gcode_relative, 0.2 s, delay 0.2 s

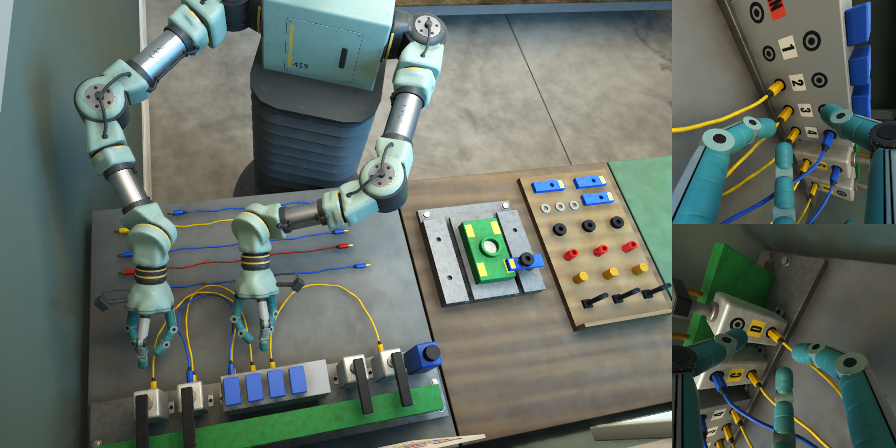R 774 -227 83, 81 10 -58, -57 -13 -81, 38, tips 0 -47 147, 15 9 146, -15 9 146. L 707 -17 82, 83 20 -52, 43 36 83, 38, tips 0 47 147, 15 -9 147, -14 -8 147. Base. Camera 926 43 1134, -44 6 -90, -15 98 13

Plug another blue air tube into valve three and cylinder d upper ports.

T1 G91 G1 X-12.7 Y-3.1 Z5.6 A1.7 B5.5 C-5.4 S38.2
T2 G91 G1 X-19.4 Y15.9 Z6.4 A-3.4 B4.9 C5.1 S38.0
